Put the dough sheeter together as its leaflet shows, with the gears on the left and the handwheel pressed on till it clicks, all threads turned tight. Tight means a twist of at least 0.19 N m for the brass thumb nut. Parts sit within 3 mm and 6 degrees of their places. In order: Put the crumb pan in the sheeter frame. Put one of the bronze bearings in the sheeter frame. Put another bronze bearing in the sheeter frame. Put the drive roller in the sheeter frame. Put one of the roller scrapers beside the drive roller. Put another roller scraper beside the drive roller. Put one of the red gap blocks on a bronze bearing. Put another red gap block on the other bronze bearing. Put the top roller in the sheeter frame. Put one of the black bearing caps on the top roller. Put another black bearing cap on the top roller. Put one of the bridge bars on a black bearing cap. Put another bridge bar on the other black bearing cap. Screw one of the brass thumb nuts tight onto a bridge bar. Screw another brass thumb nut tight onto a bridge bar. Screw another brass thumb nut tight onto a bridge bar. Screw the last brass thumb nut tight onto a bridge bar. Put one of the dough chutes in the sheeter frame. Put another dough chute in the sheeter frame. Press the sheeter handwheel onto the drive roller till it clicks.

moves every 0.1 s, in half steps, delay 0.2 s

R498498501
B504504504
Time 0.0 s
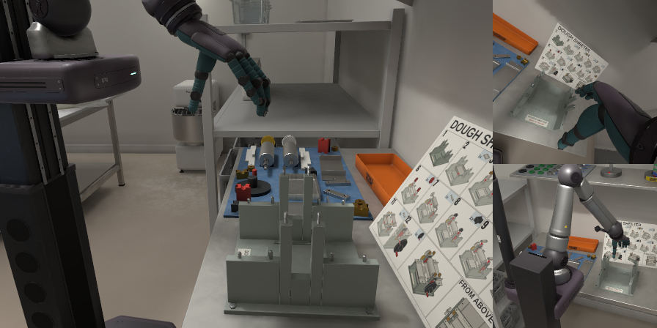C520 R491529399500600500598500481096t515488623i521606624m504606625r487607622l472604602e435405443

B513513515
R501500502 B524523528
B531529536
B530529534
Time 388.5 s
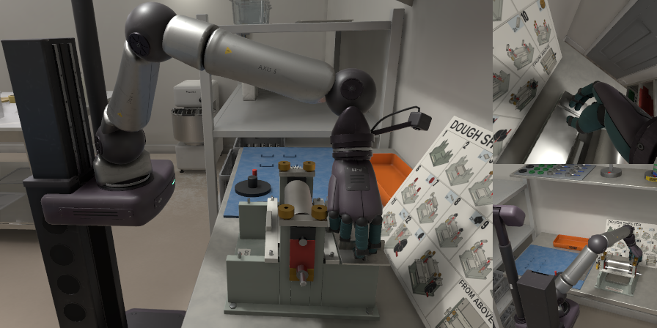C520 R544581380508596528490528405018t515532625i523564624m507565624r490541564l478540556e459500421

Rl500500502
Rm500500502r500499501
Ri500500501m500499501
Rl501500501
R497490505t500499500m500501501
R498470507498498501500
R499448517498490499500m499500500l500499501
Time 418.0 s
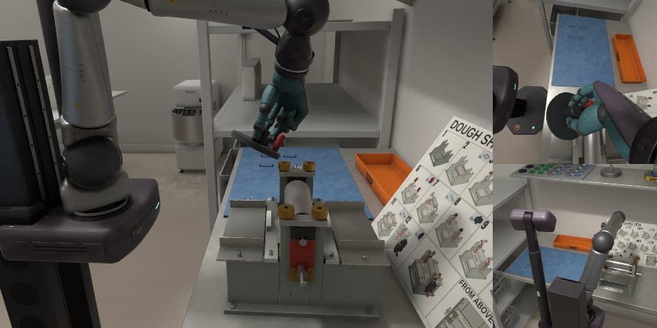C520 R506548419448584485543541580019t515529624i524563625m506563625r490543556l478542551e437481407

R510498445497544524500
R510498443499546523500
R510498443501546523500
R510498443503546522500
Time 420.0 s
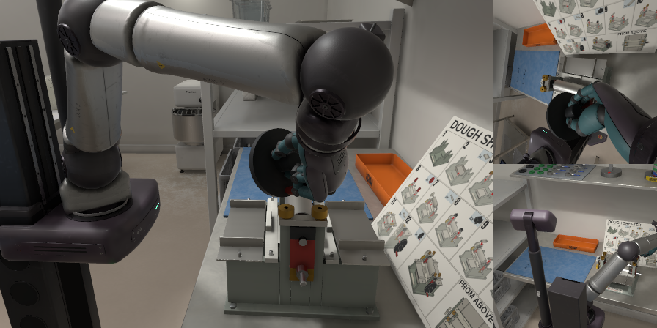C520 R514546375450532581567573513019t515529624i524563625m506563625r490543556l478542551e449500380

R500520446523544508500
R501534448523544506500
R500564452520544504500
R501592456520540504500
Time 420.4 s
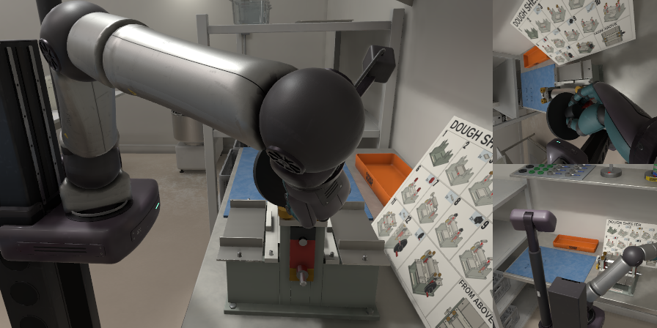C520 R515547367469520593566575506019t515529624i524563625m506563625r490543556l478542551e446503375

R501616462518534503500
R501626468515530502500
R499624475511524501500
R497612482508520500500
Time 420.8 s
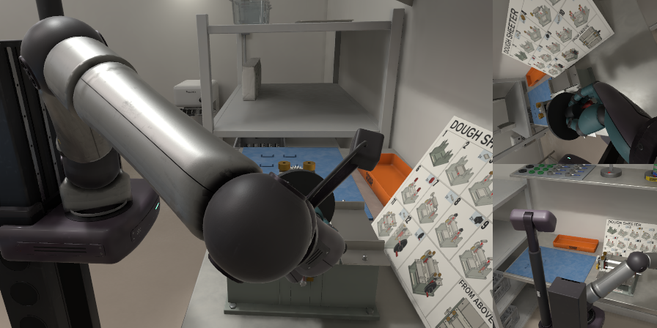C520 R516560359491508599564576500019t515529624i524563625m506563625r490543556l478542551e443508368

R498596486506516500500
R499580490504512501500
R500558492504510499500
R499540496
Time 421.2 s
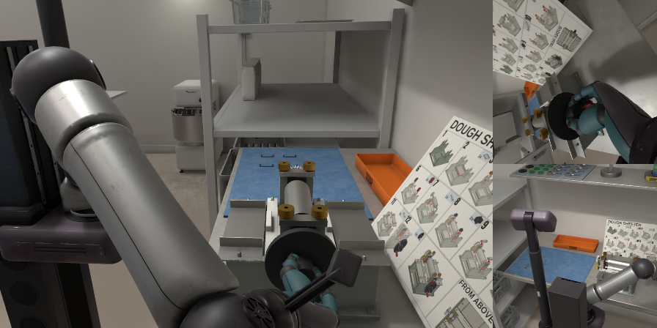C520 R517579355503502600564577497019t515529624i524563625m506563625r490543556l478542551e443516362

R498524499
R498510501500502500500t502527490i497483494m500487495
hold
hold
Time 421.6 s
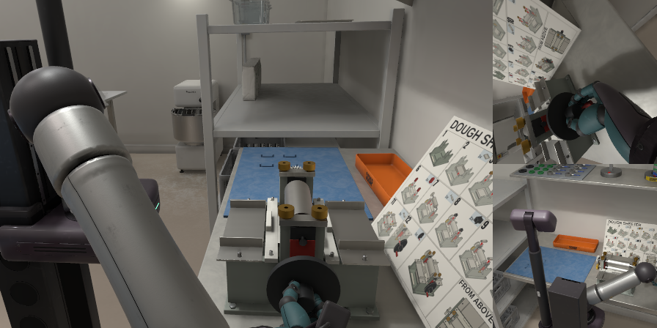C520 R517588354508500600564577495019t515529624i524563625m506563625r490543556l478542551e443521359

hold
hold
R499498502
R499498504
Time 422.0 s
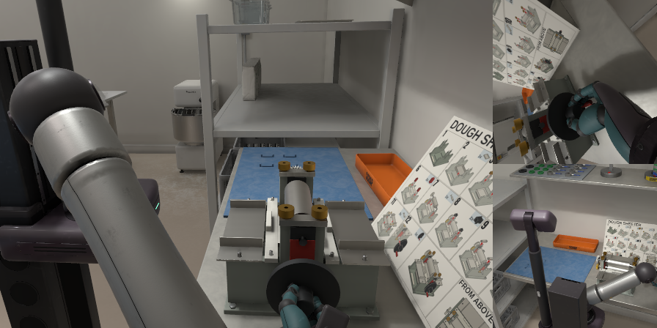C520 R517588354508500600564577495019t513529624i524562625m506563625r490543556l478542551e443521359

Rt505527490
hold
hold
R497498503
hold
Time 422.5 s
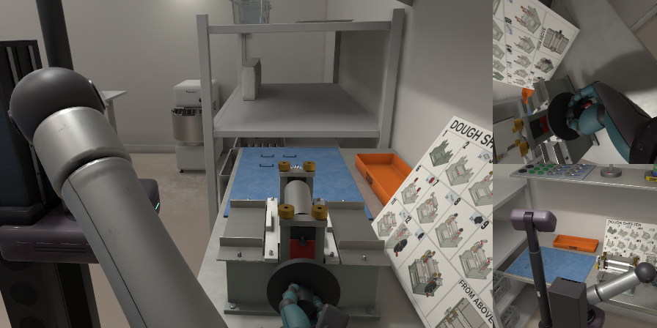C520 R517588354508500600564577495019t514529624i524562625m506563625r490543556l478542551e443521359

hold
R499498504499500504500
R500498508499498509500
R501498510500498513500
R501498510499498511500
R500498508500498508500
Rt506527490i496483493
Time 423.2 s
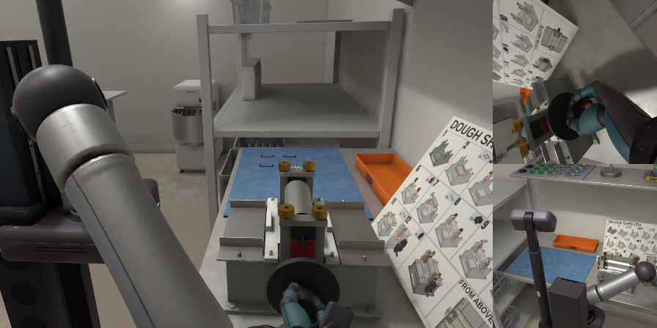C520 R517588355508500600561579495019t514529624i524562625m506563625r490543556l478542551e444520360

R499498502
hold
hold
R499498502
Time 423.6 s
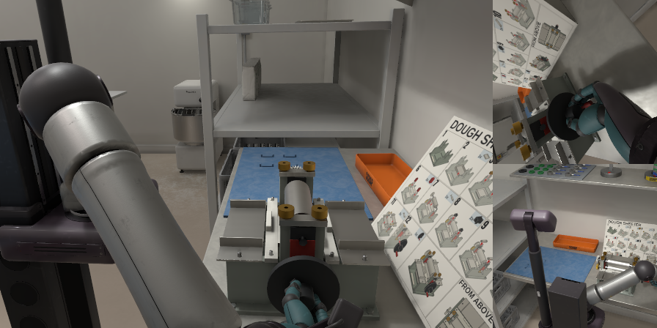C520 R518589355507500600558581496019t515529624i523562625m506562625r490543556l478542551e445520360

R499498504
R499498509
R499496511t502528490i498483494
R500496513
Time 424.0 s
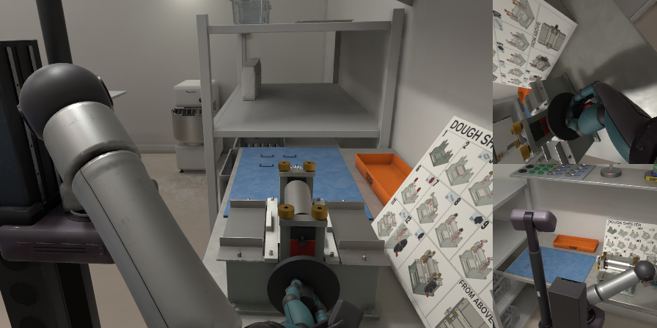C520 R518589355507500600558581496019t516528624i522563625m506562625r490543556l478542551e445520360

R500498515
R499498517
R500498519
R498498515
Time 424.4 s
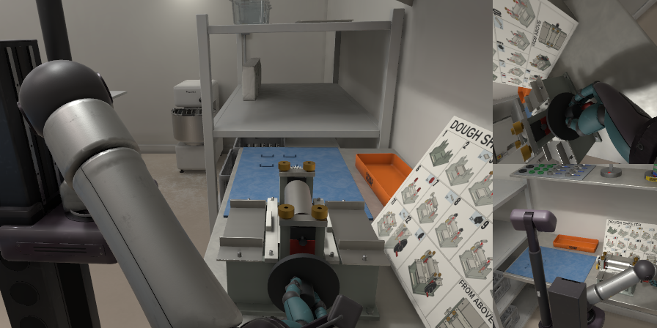C520 R518589357507500600558581496019t515529624i522563626m506562625r490543556l478542551e445519361

R498498515
R498498515
R498498515
R498498515
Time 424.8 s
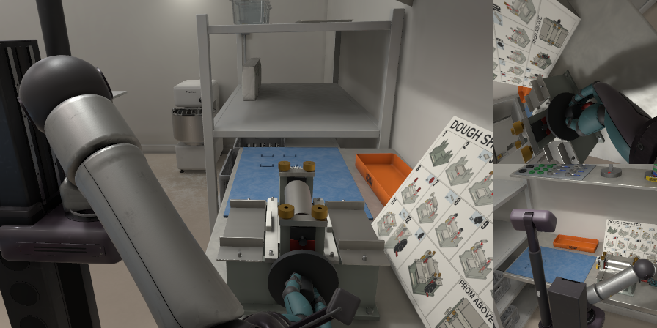C520 R518589360507500600558581496019t515529624i522563626m506562625r490543556l478542551e445517362

R498496515
R498496515t501528490
R498498515
R500498515500500500500
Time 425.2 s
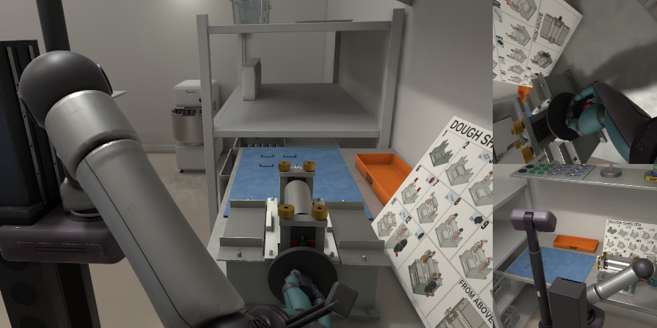C520 R518589361507500600558581496019t515529624i522563626m506562625r490543556l478542551e445516363

R500498513
hold
hold
R497498505
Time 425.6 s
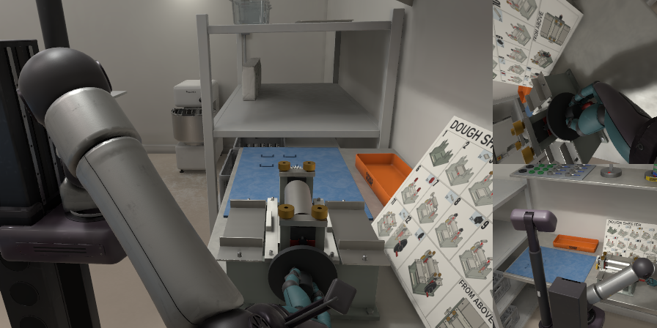C520 R518589362508501600558581495019t515529624i522563626m506562625r490543556l478542551e444516363

R498498501
R497498497499500498500
R498498494
R498498494
R498498492
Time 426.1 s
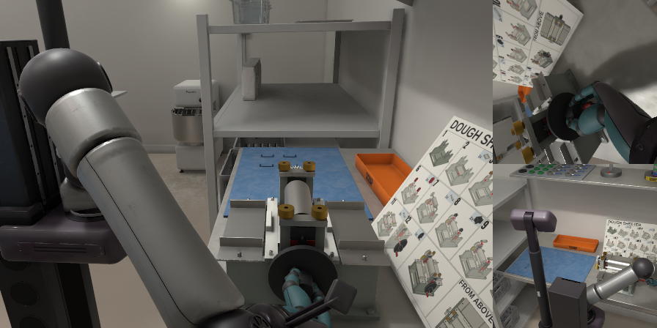C520 R518589362507501600558581495019t515529624i522563626m506562625r490543556l478542551e445516363

hold
hold
R497498497
hold
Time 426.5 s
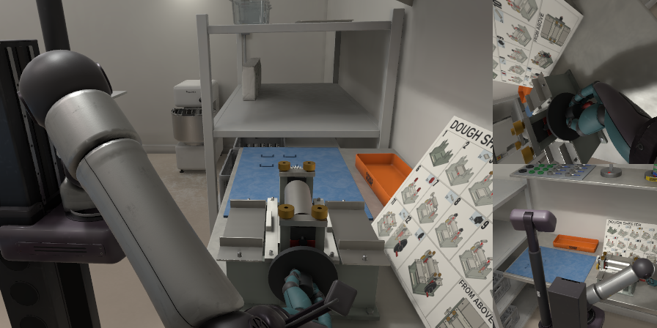C520 R518589362507501600558581495019t514529624i522563626m506563626r490543556l478542551e445516363

hold
R498498501t501514496i499492497m500493497
R497498505t500499500i500499500m500499500
Rt500498500i500502500m500502500
R497498505t500496500i500504500m500504500
Rt500491499i500510499m500511499r500499502l500499501
R498498501t501487499i500514499m500514499r500500504l501497503
R499498490t501488500i501514500m500509500r500499504l500499504
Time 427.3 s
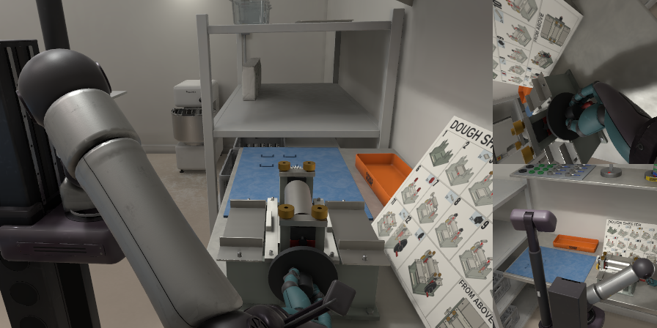C520 R518588362508501600558581495024t514526624i523565626m506565626r490543556l478542551e444516363

R497498476t501496500i501506500m500503500r500497504l500499503
R495500457t500502500i501499500r500498504l500501504
R494498445i500496500m500499500r500499505l501499504
R493490437l501499504
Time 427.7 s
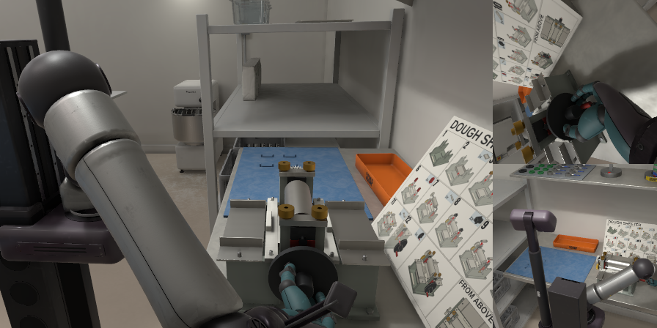C520 R518588360508501600558581495050t515514624i523580625m506577625r490541561l478540555e445517362

R492480440
R494460454
R496444472
R496430489t500501501
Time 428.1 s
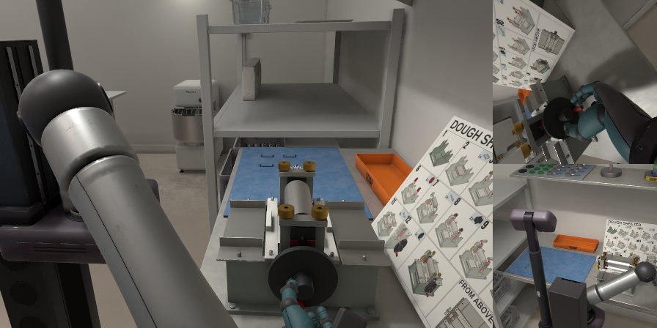C520 R518587350508501600558581495045t515517624i524576625m506576625r490540566l479539559e445522359

R497428497
R498438501
R499450502
R499468502
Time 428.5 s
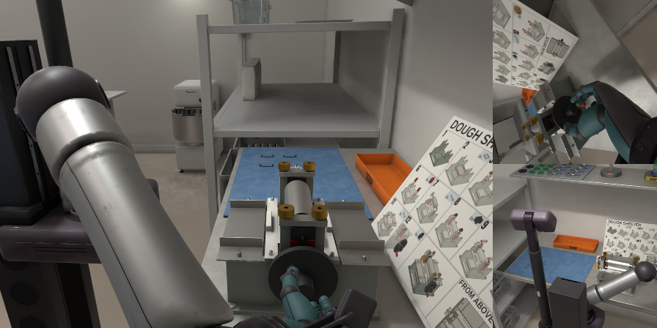C520 R517578347508501600558581495044t515517625i523576625m506576625r490540566l479539559e444520360

R499482502
hold
hold
hold
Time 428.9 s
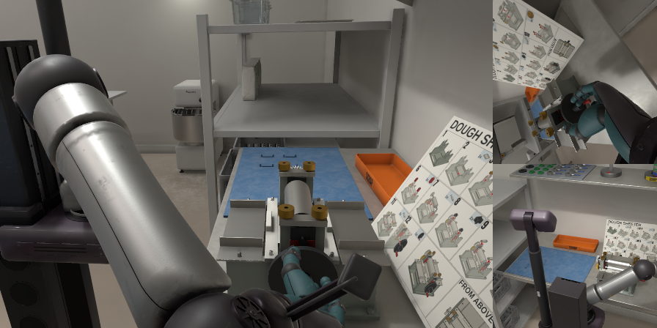C520 R517571347508501600558581495044t515518625i523576625m506576625r490540566l479539559e444518361

hold
hold
hold
hold
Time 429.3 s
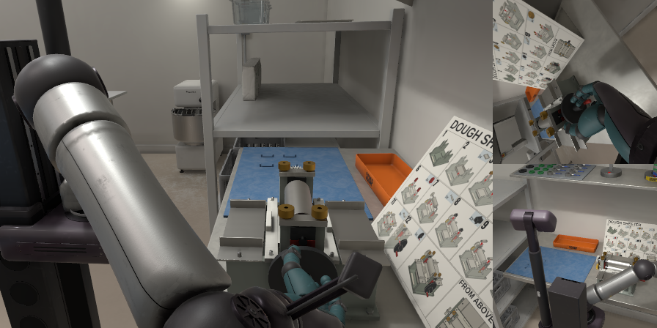C520 R517571346508501600558581495044t515518625i523576625m506576625r490540566l479539559e444518361

hold
hold
hold
hold
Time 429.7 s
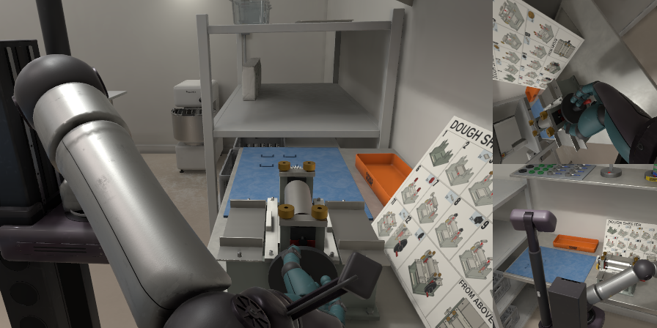C520 R517571346508501600558581495044t515518625i523576625m506576625r490540566l479539559e444518361

done
